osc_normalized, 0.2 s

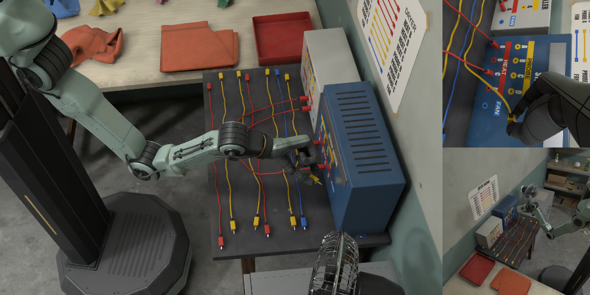R 764 -57 151, 65 -40 -64, 53 85 0, 0, tips 19 43 149, 21 70 150, 9 54 75, -14 51 67. Base. Camera 713 -761 1222, -16 58 -80, 98 17 -7

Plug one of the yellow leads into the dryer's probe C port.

[-0.024, 0.147, -0.035, -0.008, -0.007, 0.229, 1.00, 0.000, 0.000, 0.000, 0.000, 0.000, 0.000, 0.000, 0.000, 0.000, 0.000, 0.000, 0.000, 0.000, 0.000, 0.000]
